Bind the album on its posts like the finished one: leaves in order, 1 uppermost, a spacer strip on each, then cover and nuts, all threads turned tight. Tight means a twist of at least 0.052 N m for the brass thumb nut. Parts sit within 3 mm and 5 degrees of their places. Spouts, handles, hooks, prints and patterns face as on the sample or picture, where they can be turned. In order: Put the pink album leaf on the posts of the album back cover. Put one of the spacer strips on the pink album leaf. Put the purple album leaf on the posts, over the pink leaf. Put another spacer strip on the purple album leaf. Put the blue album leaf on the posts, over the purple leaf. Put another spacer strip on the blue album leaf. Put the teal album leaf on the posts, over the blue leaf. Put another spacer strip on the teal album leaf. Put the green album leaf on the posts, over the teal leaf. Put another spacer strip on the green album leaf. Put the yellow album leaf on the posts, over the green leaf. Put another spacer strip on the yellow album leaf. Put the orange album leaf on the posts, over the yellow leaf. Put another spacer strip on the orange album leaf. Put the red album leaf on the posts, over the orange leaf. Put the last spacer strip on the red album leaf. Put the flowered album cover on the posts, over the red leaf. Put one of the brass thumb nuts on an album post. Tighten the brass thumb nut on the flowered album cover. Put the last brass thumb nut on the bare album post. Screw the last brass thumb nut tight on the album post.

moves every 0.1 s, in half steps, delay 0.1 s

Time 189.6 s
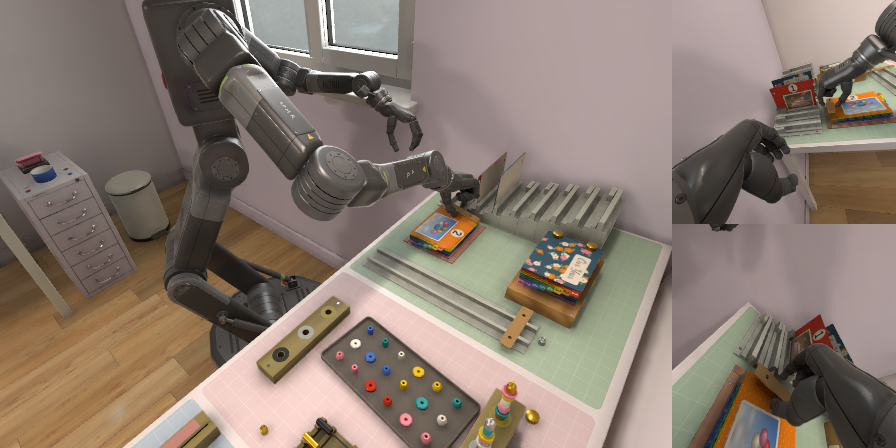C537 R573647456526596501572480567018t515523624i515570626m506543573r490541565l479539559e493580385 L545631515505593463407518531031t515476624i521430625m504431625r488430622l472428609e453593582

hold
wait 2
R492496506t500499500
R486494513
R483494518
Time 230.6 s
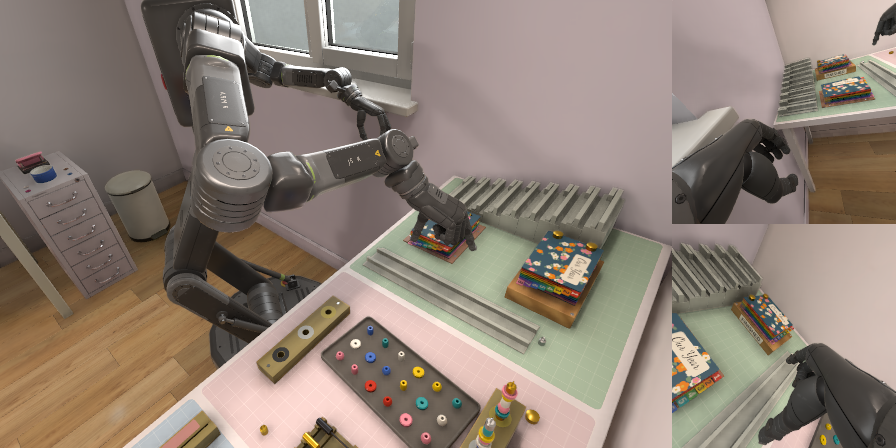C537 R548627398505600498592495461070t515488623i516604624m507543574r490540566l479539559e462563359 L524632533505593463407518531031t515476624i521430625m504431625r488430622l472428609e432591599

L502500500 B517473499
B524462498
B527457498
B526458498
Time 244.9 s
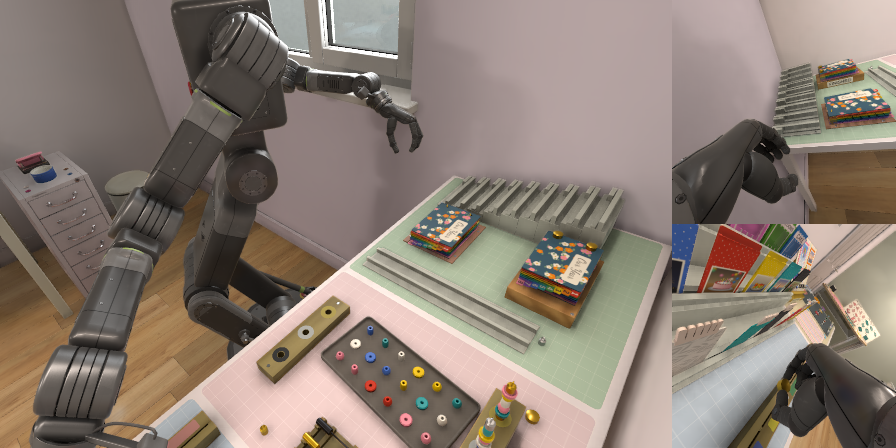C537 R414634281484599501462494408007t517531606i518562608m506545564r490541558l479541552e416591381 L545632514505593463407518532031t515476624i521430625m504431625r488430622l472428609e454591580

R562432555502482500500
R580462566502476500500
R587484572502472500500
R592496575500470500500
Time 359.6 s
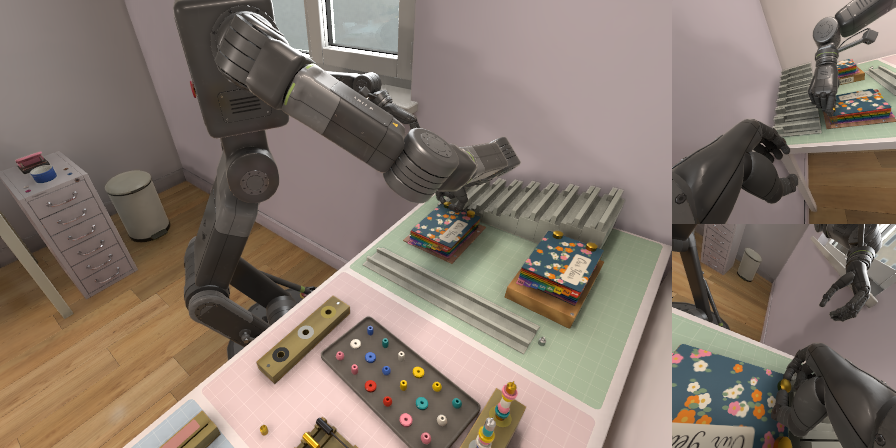C537 R567651461498600504459496591006t518531606i518562608m507543567r490540559l479540553e530578387 L546632514505593463407518532031t515476624i521430625m504431625r488430622l472428609e454591580

R501500496502586499500m500501498l500501499
R499498496502572499500
R497500495502566500500m500501498r500501499l500501499e479498470
R497500497500564500500
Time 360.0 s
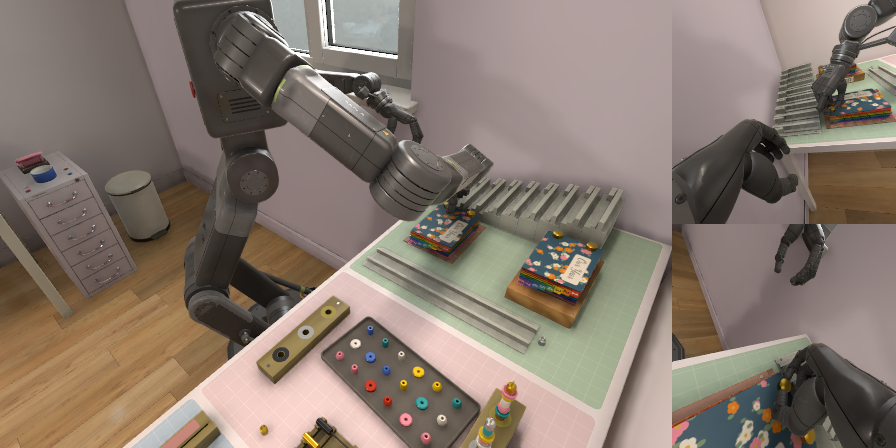C537 R567651461501600505517495598006t518532606i518562608m507544564r490541557l479541552e524576375 L545632514505593463407518532031t515476624i521430625m504431625r488430622l472428609e454591580

R497500497500564500500
R497498497500564500500r499501499l500501500
R497500497500574500500
R497500497498588500500
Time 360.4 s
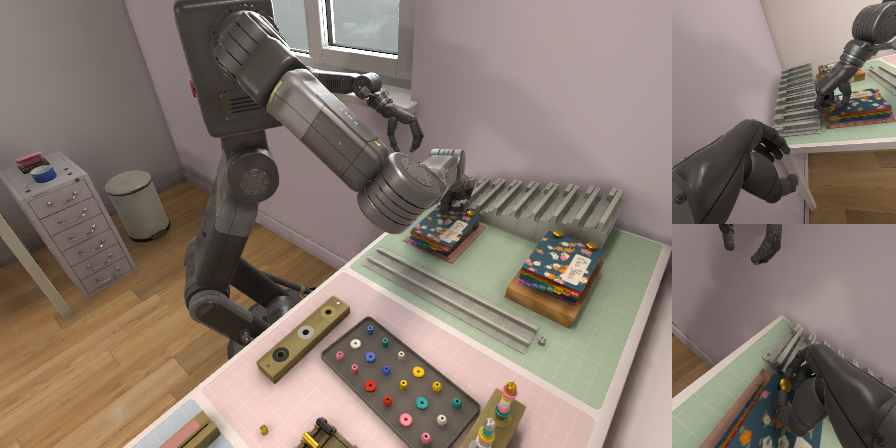C537 R567651460502600504558495581006t518532606i518562608m507545563r490542556l478541551e519580372 L546632514505593463407518532031t515476624i521430625m504431625r488430622l472428609e454590580

R497498497499600498500
R497498497499602498500
R497498497500602498500
R497498497500602500500
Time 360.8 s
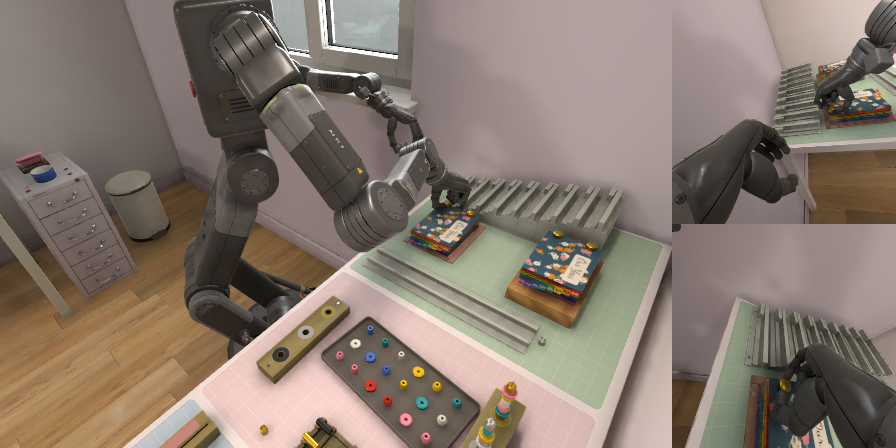C537 R567651460505600502595495531006t518532606i518562608m507545563r490542556l478542551e509595380 L546632514505593463407518532031t515476624i521430625m504431625r488430622l472428609e454591580

R497500497498602500500e486552606
R496500499498600500500
R496500499498596500500
R496498499498590500500
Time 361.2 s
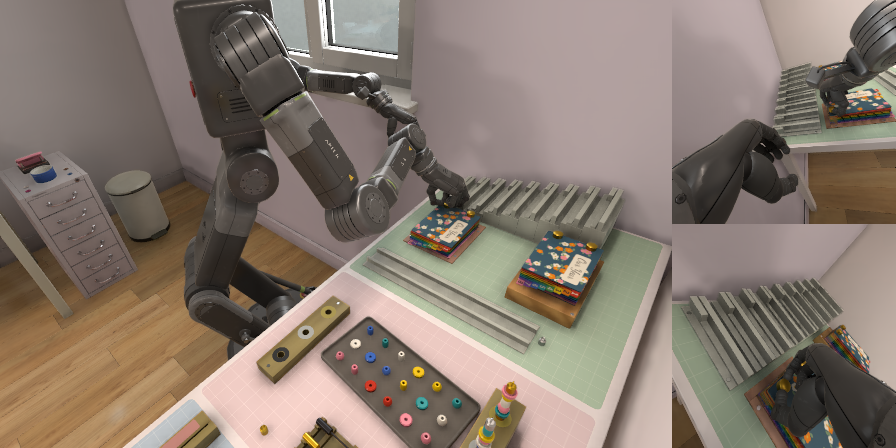C537 R567651460505600498592495462006t518531606i518562608m507545563r490542556l478542551e505606399 L545632514505593463407518532031t515476624i521430625m504431625r488430622l472428609e454591580

R496498499498562500500
hold
R499498498500506500500
hold
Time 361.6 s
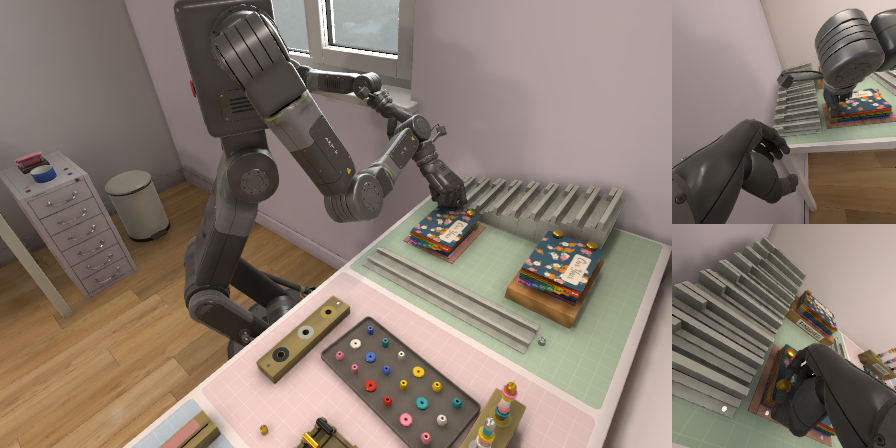C537 R567651460504600496567494426006t518531606i518562608m507545563r490542556l478542551e504609415 L546632514505593463407518532031t515476624i521430625m504431625r488430622l472428609e454591580

hold
R499498498500502500500t499503498i501495497
R499498498500500500500t500501500i500499500
R499498498500464500500t500499500i500501500e504496453
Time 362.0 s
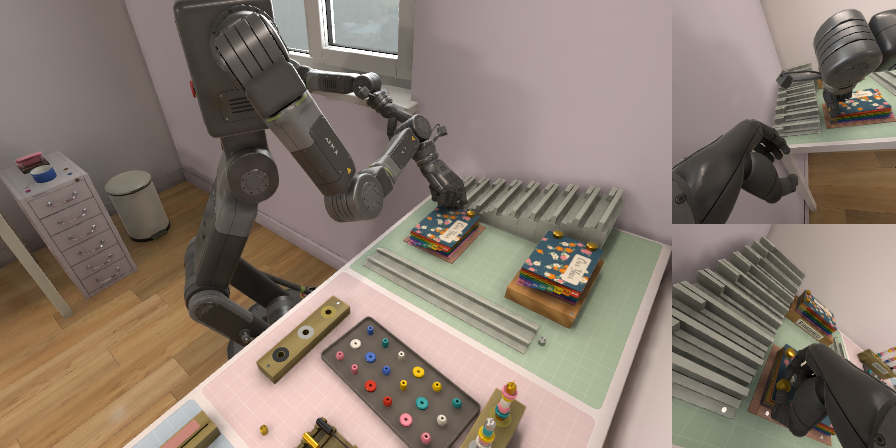C537 R567651460503600496566495425006t518531606i518562608m507545563r490542556l478542551e504609415 L546632514505593463407518532031t515476624i521430625m504431625r488430622l472428609e454591580

R501498496500420500500t500498500i500501500
R501500494502390500500t500497500i500502499
R499498496502378500500t500497500i500503500e509456360
R499498498502372500500t499495500i499505500m500499503r500499502l500499501
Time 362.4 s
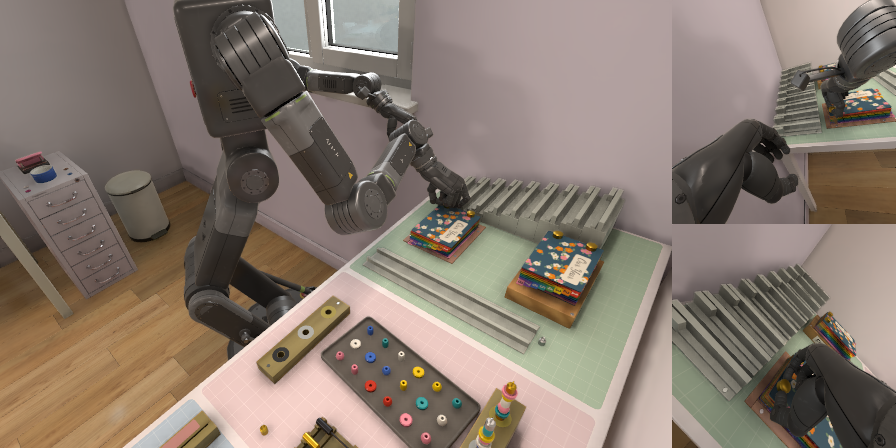C537 R567651460505600497592495461010t518529606i518563608m507545563r490542556l478542551e504607400 L545632514505593462407518532031t515476624i521430625m504431625r488430622l472428609e454591580

R500498500502372500500t499497500m500499506r501497503l501498505
R500496502502378500500t499499500m500500507r500498506l500499503e539414403
R500496502502386500500m500500506r500499504l501498504
R500496502504404501500m500500505r500500503l501498503
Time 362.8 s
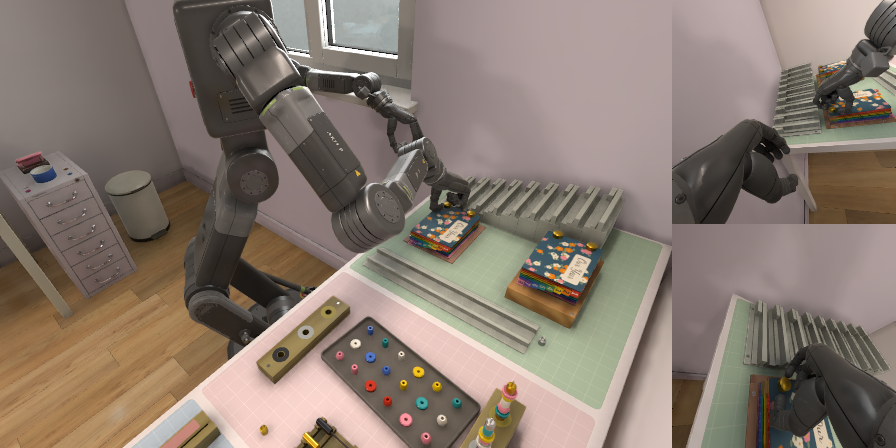C537 R567651460504600501589496545015t517525606i517568608m507544568r490540560l478540555e510593377 L546632514505593463407518532031t515476624i521430625m504431625r488430622l472428609e454591580

R502494500504422501500m500500504r500500502l501499503
R502496500502432499500r500500502
R502496500502436499500r500500502l500500502
R500496500502438500500r500500502
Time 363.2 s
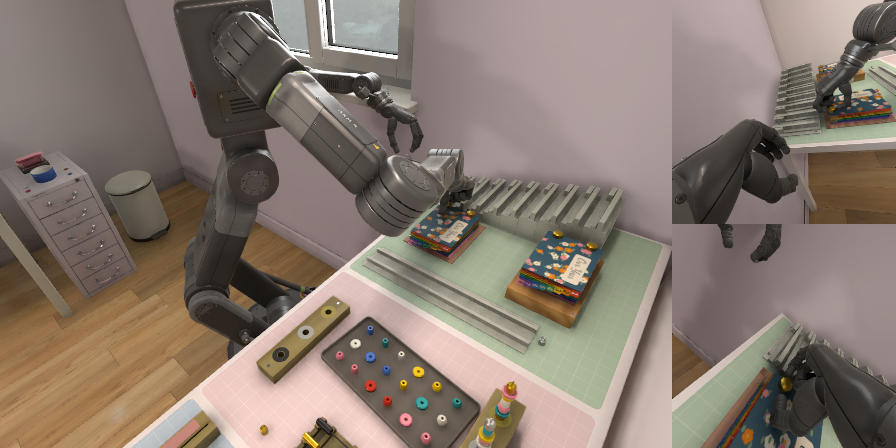C537 R567651460503600503550496587015t517526606i517568608m507544574r490540563l479539558e520579372 L546632514505593463407518532031t515476624i521430625m504431625r488430622l472428609e454591580

R502496500502438500500r500500502
R500496502502436500500
R499496504502436500500
R497496503500424500500
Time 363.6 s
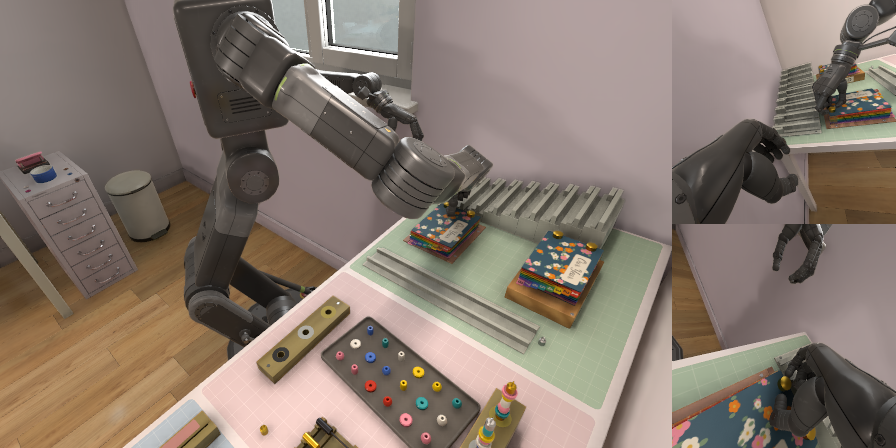C537 R568651460501600505509495600015t517526606i517568608m507544574r490540566l478539559e526575376 L546632514505593463407518532031t515476624i521430625m504431625r488430622l472428609e454591580

R497498503500402500500
R497496503500386500500t501505500i501495500
R495496505500386500500e548492620
R497496503500408500500t500504500i501495500
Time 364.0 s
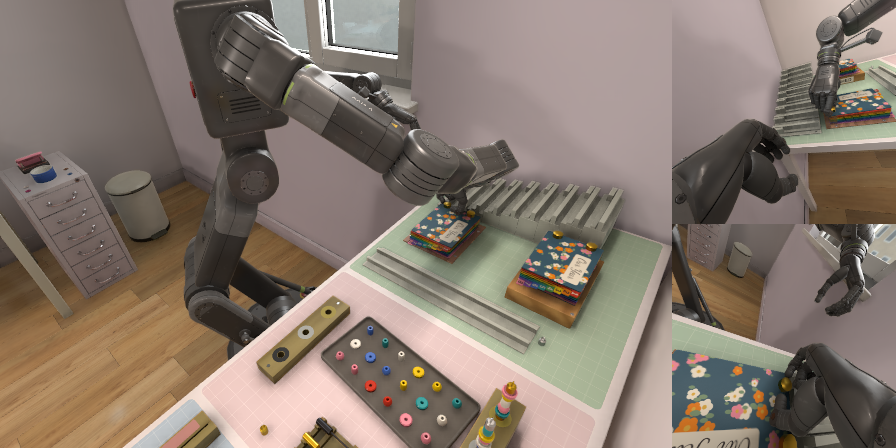C537 R567651460497600505448495586014t517527606i517567608m507544574r490540566l479539559e532577391 L546632514505593463407518532031t515476624i521430625m504431625r488430622l472428609e454591580

R498496500500448500500i500496500
Rt499497499i500499499
Rt499500499i500497498m500500499r500501499l500501499
Rt500503498i501495497m500500497r500500497l501500497
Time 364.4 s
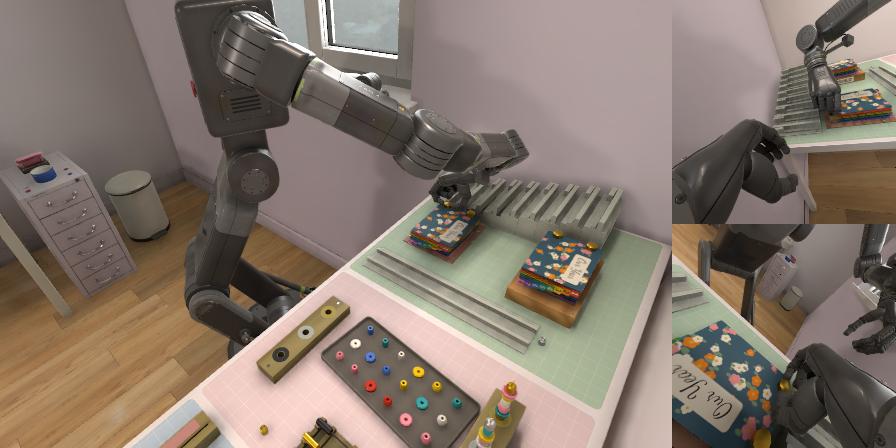C537 R567650461495600504418494557009t517529606i518563608m507544574r490540566l479539559e536576404 L546632514505593463407518532031t515476624i521430625m504431625r488430622l472428609e454591580

R500498500498502500500r500500497l501501497
R500500500498520500500t501505498i501494497m500500497r500500497
R500500500500540500500t501506498i502492497m500500497r500500497l501501498
R499498498500556500500t501508497i502490496m500500497r500500497l500500498
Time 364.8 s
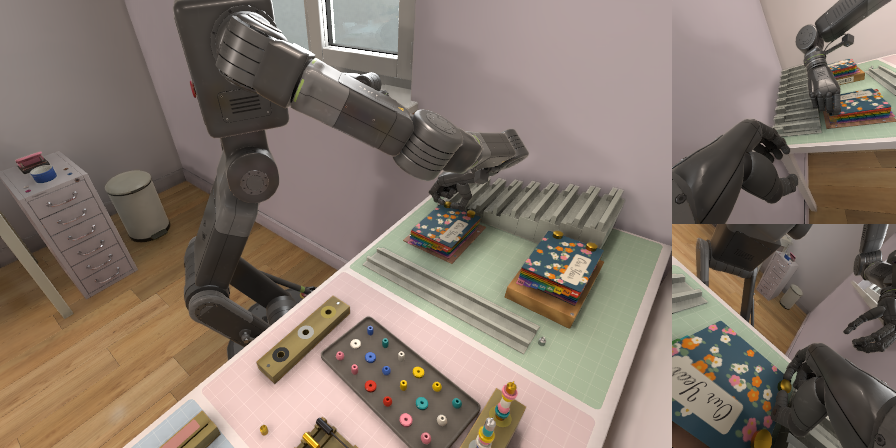C537 R567651461496600503421495561007t518531605i518562607m507544571r490540563l479540556e536576403 L546632514505593463407518532031t515476624i521430625m504431625r488430622l472428609e454591580

R499498496500564498500t500506498i501491497m500500497r500500497l500500498e477502428
R499498496500566498500t500505498i501492497m500500497r500501497l500500498
R499498496502566500500t500506497i501491496m500500497l500501498
R501500496502566500500t501507496i502490495m500500497r500501498l500501498
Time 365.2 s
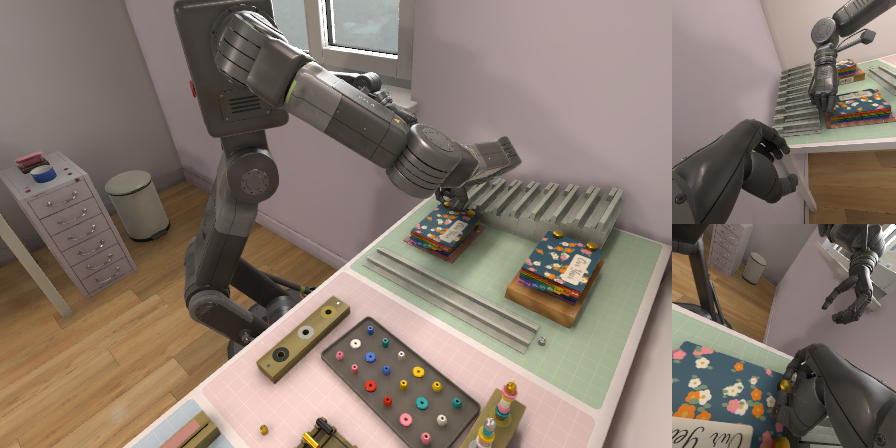C537 R567650461498600504452495588006t518531606i518562608m507544567r490540559l479540554e532577389 L546632514505593463407518532031t515476624i521430625m504431625r488430622l472428609e454590580

R501500496500566500500
R499500496500566500500t500507496m500501498r500501498l500501499e480486449
R499500496500566500500l500501499
R499500496500566500500
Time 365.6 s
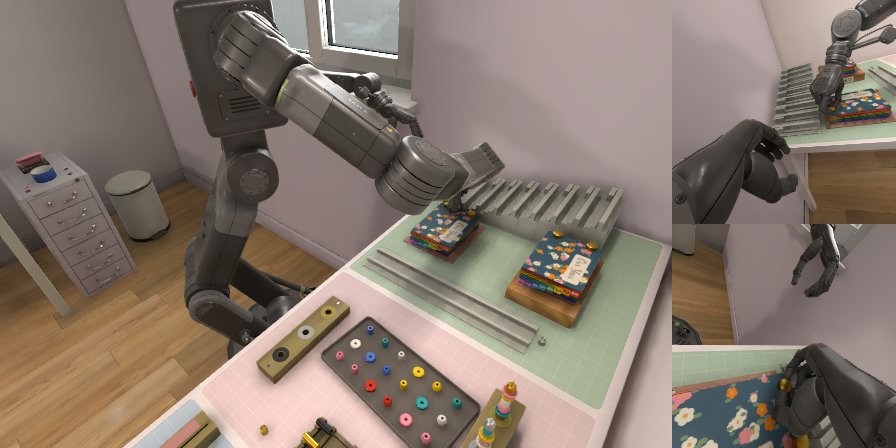C537 R567651461500600505496495600006t518531606i519562608m507544564r490541557l478541552e527576378 L546632514505593463407518532031t515476624i521430625m504431625r488430622l472428609e454590580

R497500495500564500500r499502499e478502472
R497500497500562500500e460536479
R497500497498564500500
R499500498499566498500
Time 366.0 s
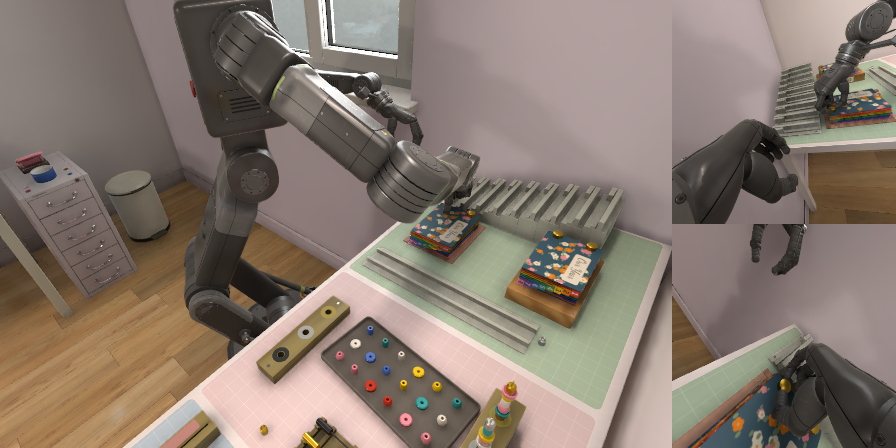C537 R567651461501600505539495592007t518531606i519562608m507545563r490543556l478542551e522576372 L546632514505593463407518532031t515476624i521430625m504431625r488430622l472428609e454591580

R499500498499568498500
R499500496500566498500
R499500496500568500500
R499500496500568500500
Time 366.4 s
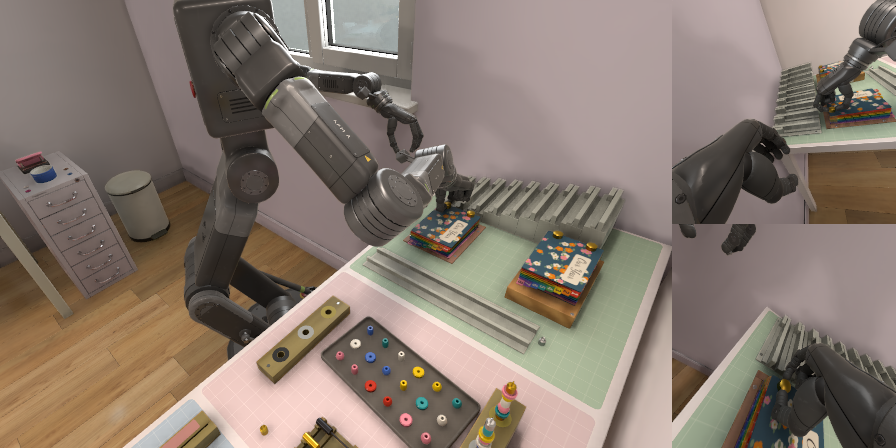C537 R567651460504600504575495566007t518531606i519562608m507545563r490543555l478542551e513587373 L546632514505593463407518532031t515476624i521430625m504431625r488430622l472428609e454591580

R499500496500568500500
R499498498498566500500
R497498497498566500500
R497500497500566500500t500505498i501492496
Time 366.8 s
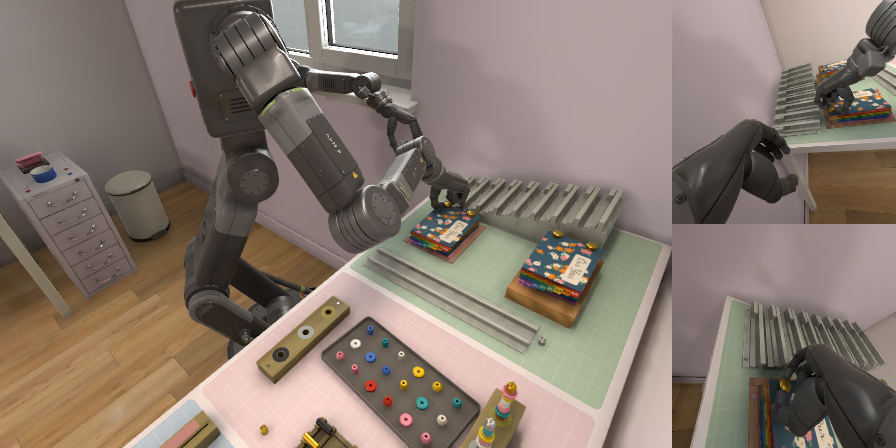C537 R567650460505600501597495525007t518531606i519562608m507545563r490543555l478542551e507598381 L545632514505593463407518532031t515476624i521430625m504431625r488430622l472428609e454591580

R497500497500564500500t499502499i500495498
R497500497500566500500i500493497
R497500497498566500500t499504498i501493496e496524573
R497500497498564500500t499505497i501492496
